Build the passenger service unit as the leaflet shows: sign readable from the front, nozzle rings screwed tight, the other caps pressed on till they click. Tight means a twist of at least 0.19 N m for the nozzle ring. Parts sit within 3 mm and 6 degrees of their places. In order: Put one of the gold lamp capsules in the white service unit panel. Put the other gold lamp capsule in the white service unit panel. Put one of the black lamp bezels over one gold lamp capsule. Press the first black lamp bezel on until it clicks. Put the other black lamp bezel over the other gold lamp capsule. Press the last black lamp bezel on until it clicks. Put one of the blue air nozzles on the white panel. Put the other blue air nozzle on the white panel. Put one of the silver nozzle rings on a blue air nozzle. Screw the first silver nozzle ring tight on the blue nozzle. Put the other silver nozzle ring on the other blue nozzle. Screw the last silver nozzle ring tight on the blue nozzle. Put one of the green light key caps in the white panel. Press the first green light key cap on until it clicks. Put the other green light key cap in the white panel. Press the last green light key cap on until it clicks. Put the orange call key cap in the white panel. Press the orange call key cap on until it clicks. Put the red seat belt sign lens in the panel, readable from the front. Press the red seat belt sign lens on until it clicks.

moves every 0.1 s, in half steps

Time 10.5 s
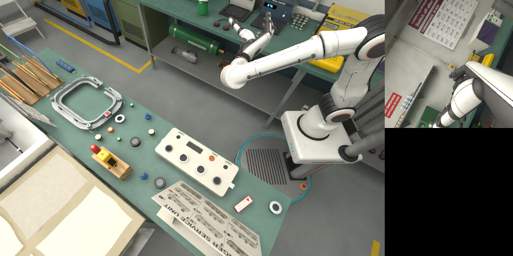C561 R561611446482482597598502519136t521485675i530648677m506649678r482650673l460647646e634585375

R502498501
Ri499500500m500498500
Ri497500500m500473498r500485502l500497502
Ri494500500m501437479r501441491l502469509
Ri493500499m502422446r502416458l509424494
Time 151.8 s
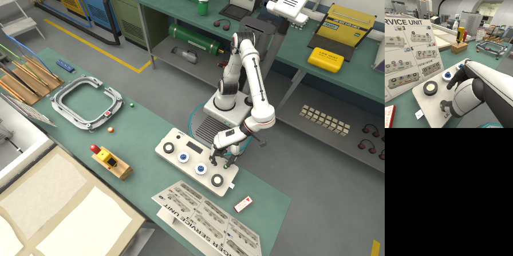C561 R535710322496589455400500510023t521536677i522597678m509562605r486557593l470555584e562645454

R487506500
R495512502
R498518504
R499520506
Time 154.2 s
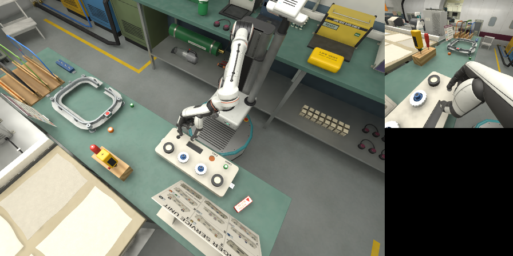C561 R491707360478586455411501546024t521535677i522598678m509562605r486557593l469555584e565645476

R424504574497526505500
R423504571497526505500
R423504571497526505500
R423504571497528505500
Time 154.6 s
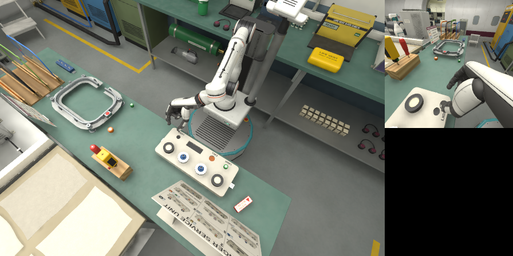C561 R474708376468584457421501561024t521535677i522598678m509562605r486557593l469555584e568645479

R423504573497528505500
R423504571497526505500
R423504571497526505500
R423504571497526505500
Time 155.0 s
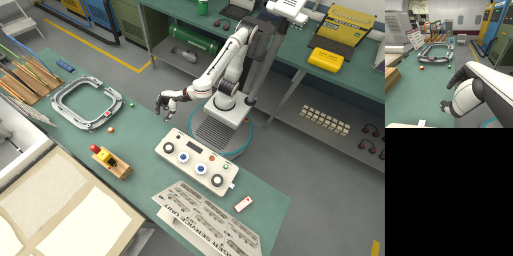C561 R457709391458582462434501575024t521535677i522598678m509562605r486557593l469555584e570645477

R423504571497526505500
R423504571499526506500
R422504570498526508500
R422504570498524508500
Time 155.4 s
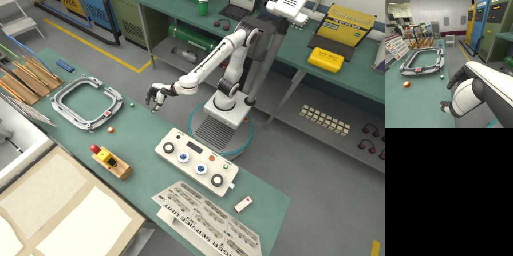C561 R440710407449580468448501585024t521535677i522598678m509562605r486557593l469555584e569645472

R423506568499522506500
R423512568499522506500
R423516564499522506500
R433524553500518504500
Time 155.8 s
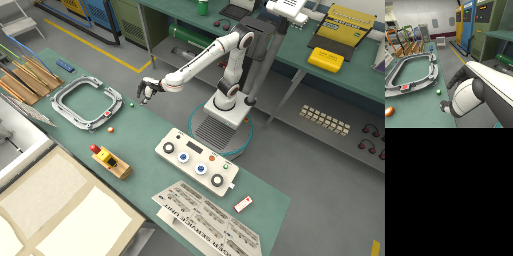C561 R423713422442578475461501592024t521535677i522598678m509562605r486557593l469555584e562644465

R447528538500514504500
R464526522500510504500
R480520508
R491512500
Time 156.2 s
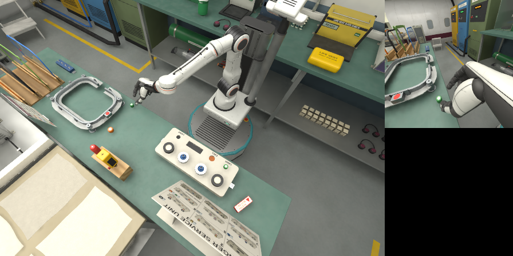C561 R416719426440577478466500594024t521535677i522598678m509562605r486557593l469555584e555644461

hold
hold
hold
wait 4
R492510494
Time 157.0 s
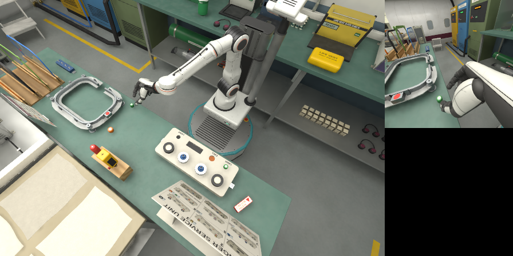C561 R416719426440577479466500594024t521535677i522598678m509562605r486557593l469555584e555644461

R481522488
R474532485
R473532486
R478524491
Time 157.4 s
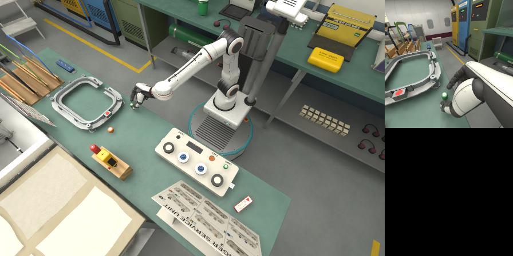C561 R410726423440577479466500594024t521535677i522598678m509562605r486557593l469555584e548645457

R487514495
R496506500
hold
R502498501
hold
Rt500504500i499497500
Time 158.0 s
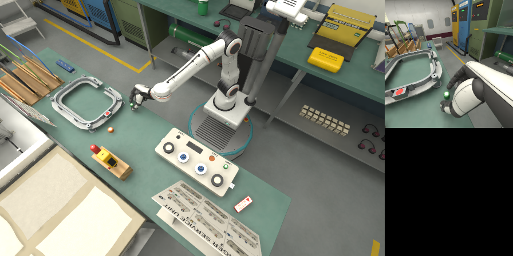C561 R409727422440577479466500594024t521535677i522598678m509562605r486557593l469555584e546646455

Rt501510500i500491500
Rt500513500i500488500
Rt500512500i501487500
Rt500503499i500496499
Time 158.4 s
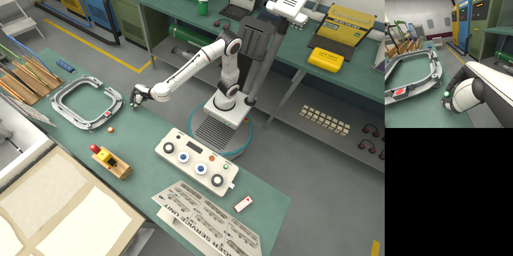C561 R409727422440577479466500594007t521547677i522587679m509562605r486557593l469555584e546646455

Rt500507498i501493498m500500497r499501497l501501498
Rt501512496i502489496m500499495r500500496l501501496
Rt501513496i502489496r500500496
Ri502489497m500500495r500500496l501501496
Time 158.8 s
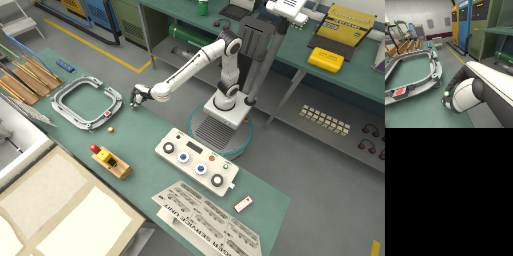C561 R409727422440577479466500594004t521548676i522586678m509561601r486557590l470556581e546646455

R503488499m500500495r500500496l501501497
R507478495r500500496l501501497
R524470483500496500500m500500496r500501496l500501497
R540468469500490500500i501488496m500500496r500501496l500501497
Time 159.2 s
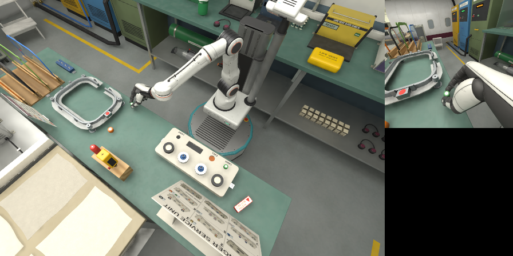C561 R411723420440577478465500594004t522548676i523586678m509562596r486557585l470557577e549645457

R560468457500486500500
R572472447500484500500t501511497m500500496r499501497l500501497
R578474439500482500500
R580480440499480497500i502489497m500501497r499502498l500501498
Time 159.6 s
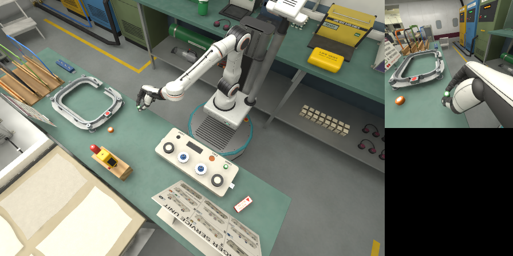C561 R426717409442576471455499589004t521548676i522586678m510562591r486558581l469559574e559644462

R580484440499478497500
R578484439498478499500m500502498r500502499
R578484439498478499500
R580484440499478497500
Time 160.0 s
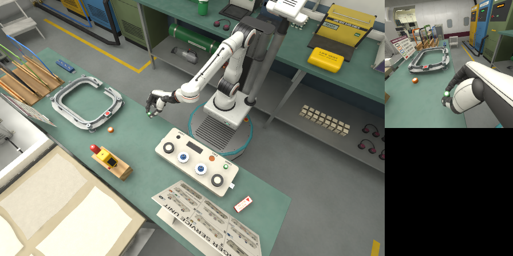C561 R441714397446576464444499583005t521548676i522586678m510564589r486560580l469559573e566644470

R578482439499476497500
R578484439499476497500
R579484437499478497500
R578486439499478497500
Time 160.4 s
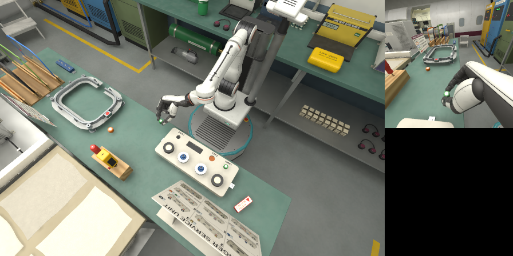C561 R459710383453577456431499572006t521548676i522586678m510564589r486560580l469559573e568645476

R578490439498480499500
R578496439498480499500
R567508444499482497500
R554516456499486497500
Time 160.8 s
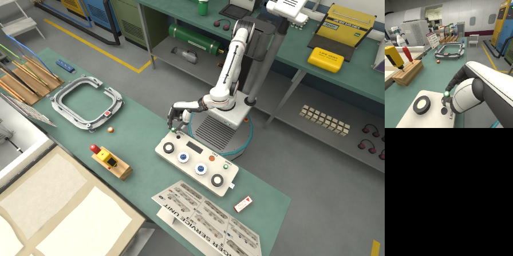C561 R478709368460576449421499561006t521548676i522586678m510564589r486560580l469559573e566645478

R532522473
R514524489501496498500
R504516497
R500504500498498499500
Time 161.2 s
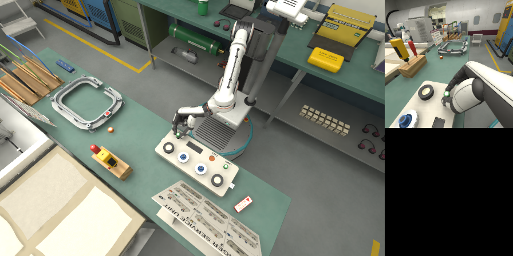C561 R483713364462577449419499559006t521548676i522586678m510564589r486560580l469559573e565645477

hold
hold
R500500500
R501502498
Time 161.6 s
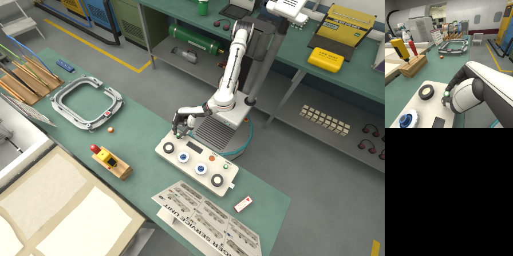C561 R483713364463577448419500558006t521548676i522586678m510564589r486560580l469559573e565645477

R502502496
R501506498
R500508500
R500510500
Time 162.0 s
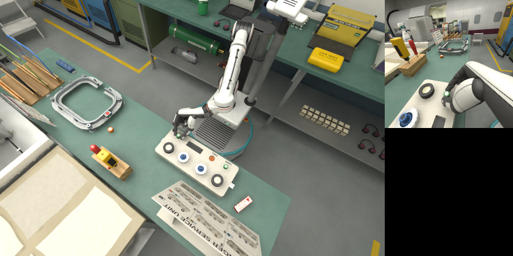C561 R483715363463577448419500558006t521548676i522586678m510564589r486560580l469559573e565645477

hold
hold
Rt502511497r499501499
Rt501505499i501495499r500501499
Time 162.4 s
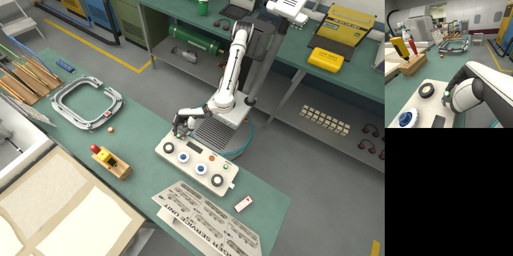C561 R483715363463577448419500558005t522548676i523586678m510564589r486560580l469559573e565645476

Rt499500500i500501500r500499500
Rt500499500r500499500
Rt500498500i500501500
Rt500497500i500501500
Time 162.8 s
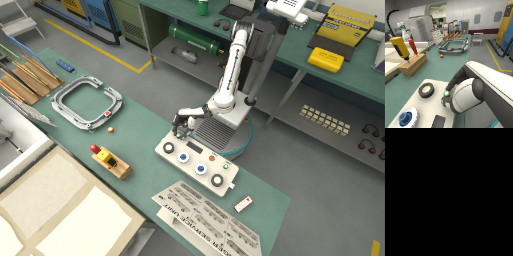C561 R483715363463577448419500558008t522547676i522588678m510564589r486560580l469559573e565645476

Rt499496500i499503500
Rt499488500i499509499m500500503r500499502l500500503
Rt499487500m499498510r500498509l500499505
Rt499487500m499499507r500500507l502496506
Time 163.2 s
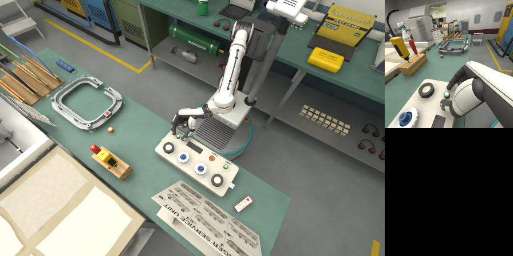C561 R483715363463577448419500558020t522538676i522596678m509563593r486558583l469559575e565645476

Rt499492500m499499510r500499505l501497507
R499494502m500500508r500500503l500500504
R499486502503500499500i500499501r500500503l500500504
R497478501506500496500t500502501r500500503
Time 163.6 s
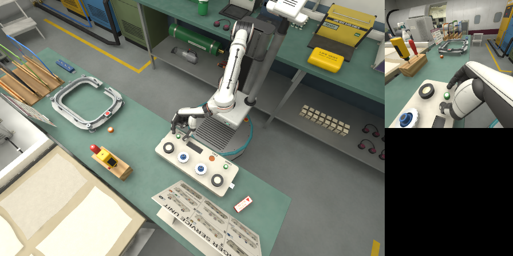C561 R483714363463578449419500558029t521530676i522598678m509562604r486558590l469556582e565645477

R496478498510500494500t500505500m500500502r500500503
R490478502512500490500t500505500l501499502
R483482507515500488500r500499502
R477486511517500489500r500499502
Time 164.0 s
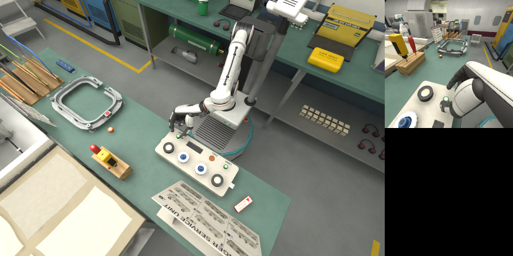C561 R481710364470585457419500558023t521535676i522598679m509562605r486557593l470555585e564644473

R474492511516500490500
R476498512513500491500
R480502512510500494500
R485506508506500496500
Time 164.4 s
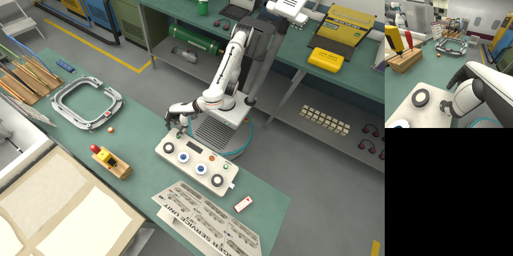C561 R476710367475591465419500558023t521535676i522598679m509562605r486557594l470555585e563644468

R493510505
R498516504
R500520504
R503524504
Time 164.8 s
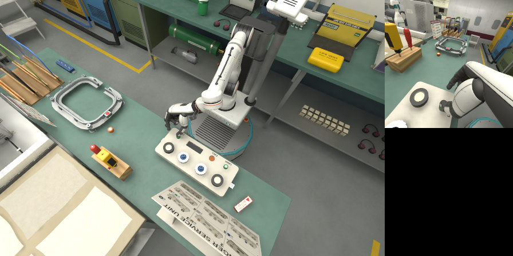C561 R476712368476590465418501558023t523536676i522598679m509562605r486557594l470555585e563644468

R501532503
R499534502t497500501
hold
R496532500t494499501
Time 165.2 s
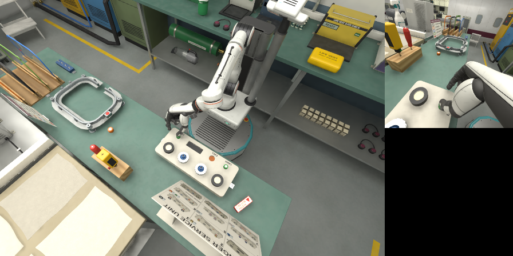C561 R477713368477590463418502557021t526537676i522598679m509562605r486557594l470555585e564644469

Rt493498501
Rt492497501i500500499
R495520497t491492501i500504499
R494500495t490491501
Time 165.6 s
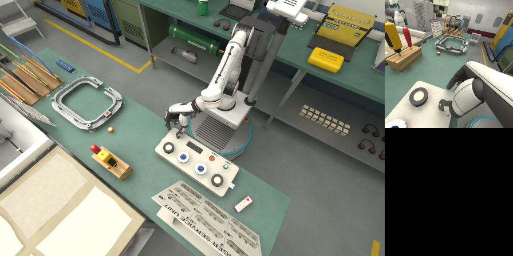C561 R476712368477590464418503558024t524536676i522599678m509562605r486557594l470555585e564644469

R477484497504504505500t489490501i499504500
R453472505502510505500
R428474513497516505500t501499500
R410488517495520506500t506503499
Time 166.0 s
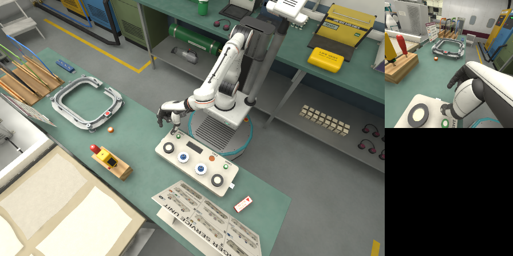C561 R464708369472590465424501565033t516528677i521602678m509562605r486557594l470555585e561644464

R403502518494524508500
R403508518494526508500
R403510518495526511500
R403512518495528511500
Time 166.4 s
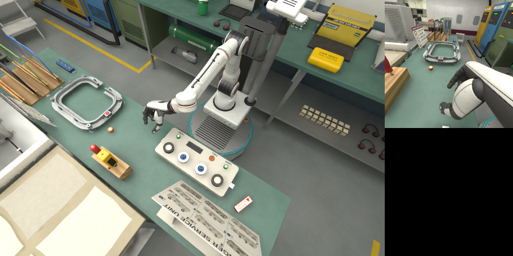C561 R445709373462587468435501576030t521530676i521602678m509562605r486557594l470555585e554645454

R403512518495528511500
R403512518495528511500
R403512518494528512500
R403512518494528512500
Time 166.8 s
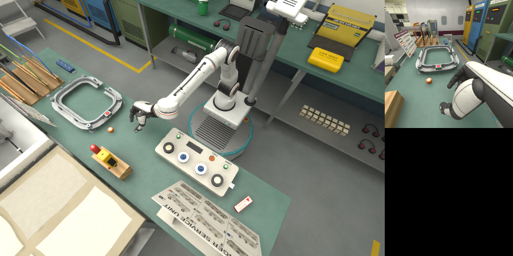C561 R420712377449582474455500589030t521530676i521602678m509562605r486557594l470555585e542649443

R404512516495526511500
R405514514497524510500
R412518514497522510500
R427520512497518510500
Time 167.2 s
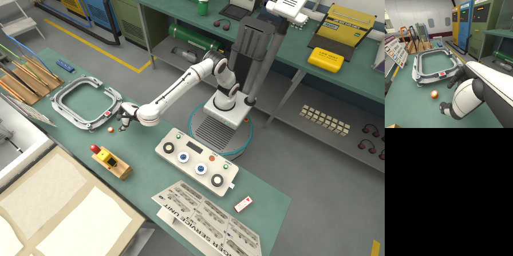C561 R400716381441578482471500596030t521530676i521602678m509562605r486557594l470555585e528657433

R446516509498512508500
R469514504
R485508503
hold
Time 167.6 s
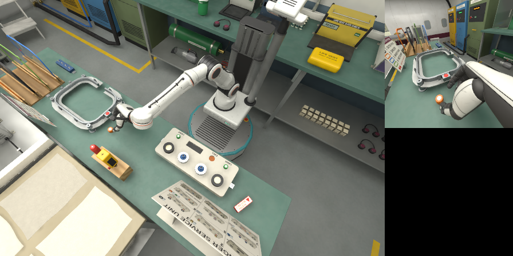C561 R393719382438577484475500597030t521530676i521602678m509562605r486557594l470555585e522662429

hold
R503498499
hold
R500502500
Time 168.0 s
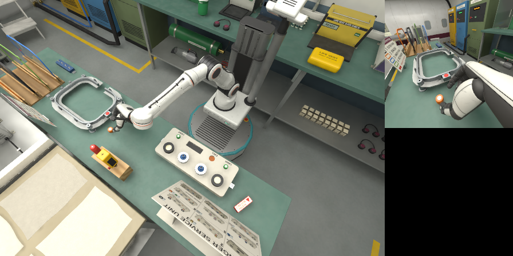C561 R393719382438577484474500597030t521530676i521602678m509562605r486557594l470555585e522662429

R491510495
R480520490
R472530488
R471530490
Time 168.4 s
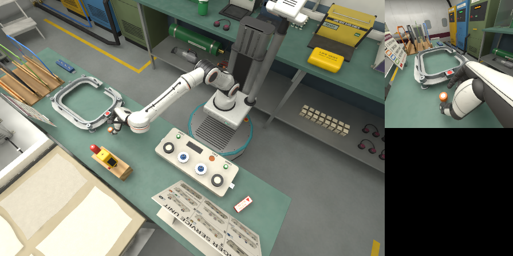C561 R388724379438577484475500597030t521530676i521602678m509562605r486557594l470555585e518665426

R480522494
R490512497
R496504500
hold
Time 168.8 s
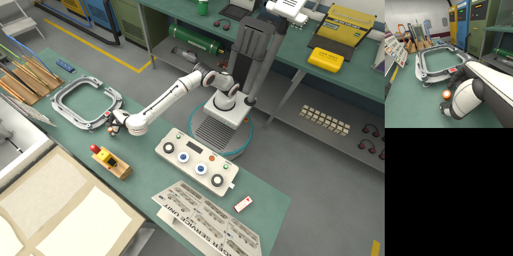C561 R385727378438577484475500597030t521530676i521602678m509562605r486557594l470555585e515668425

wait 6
Rt501503500i500498500
Rt501508500i500492500
Rt500511500i500489500
Rt500511500i500489500
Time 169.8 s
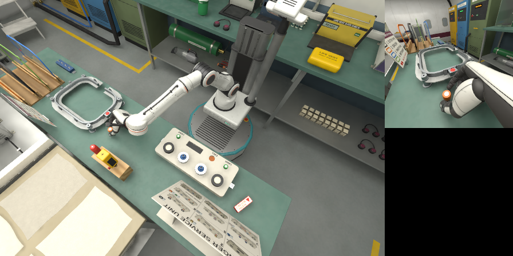C561 R386727378438577484474500597020t522537676i522596678m509562605r486557594l470555585e515668425

Rt500510500i500494500
Rt500502499i500497499m500500499r500500499l500500499
Rt501504498i501493498m500500496r500501496l500501497
Rt501508497i502488496m500499495r500500496l501500496
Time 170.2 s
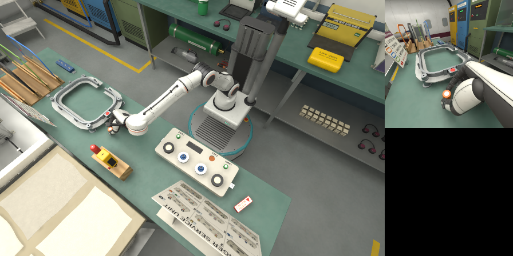C561 R386727378438577484474500597012t521542676i522590678m509562604r486557593l470555584e515668425

R504494502t501510497m500500495r500500496l501501496
R504486502i501491498m500500495r500500496l501501496
R504472500m500500496r500500496l501501496
R514456498500496500500m500500496r500501496
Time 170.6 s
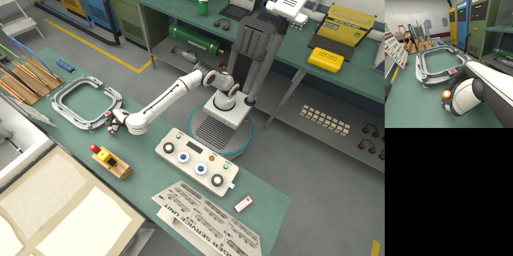C561 R386724378438577484474500597011t522543675i522589678m509562598r486557587l470557579e516668425

R528444494500490500500i501490497m500500496r499501496l500501497
R554440487500486500500
R576446478500484500500m500500496r499501496l500501497
R590458474500482500500m500500496l500501497
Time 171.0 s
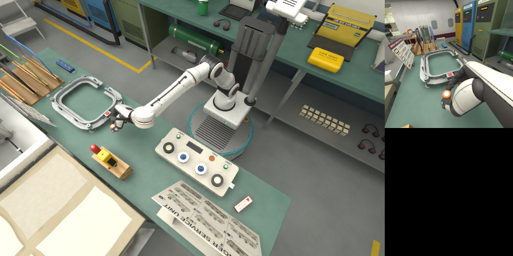C561 R394714376440577479467500594011t522543675i522589677m509562594r486558583l470558576e526659430

R592470473500482500500
R595478472500480500500m500501497r500502498l500501498
R595482472498478499500
R594486474499478497500
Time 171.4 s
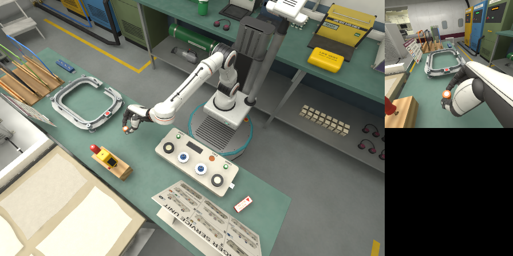C561 R417708368443576469451499587012t522543675i522588677m510563589r486560580l469559572e540650439

R595486472501478498500m500501500r499502499
R595486472501478498500
R594488474499478497500
R594486474499478497500
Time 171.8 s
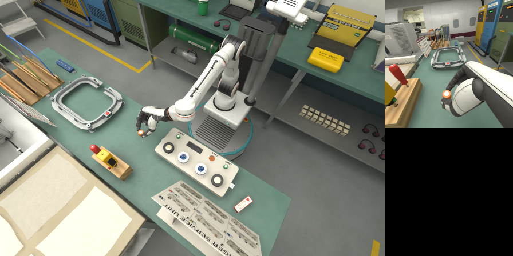C561 R438705361449576460438499578012t522543675i522589677m510564589r485561579l469559572e551646449

R594486474499478497500
R593486471501476498500
R593488471501476498500
R593488471499476497500
